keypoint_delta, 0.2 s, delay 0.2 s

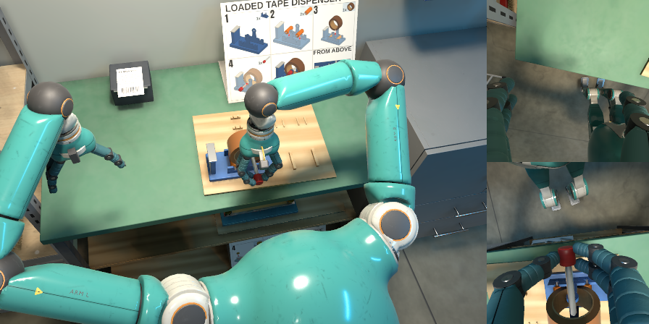R 75 889 537, 3 98 -19, -99 1 -15, 15, tips 0 -18 145, 12 14 146, -12 15 147. L -307 809 487, 0 100 0, 92 0 38, 126, tips 0 75 145, 12 -74 147, -12 -74 147. Base. Camera 1038, 4 84 54, 100 -4 0

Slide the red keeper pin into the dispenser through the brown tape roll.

R500547497486500496515500501t500514494i500489496m500488495 L500500501 B500500500
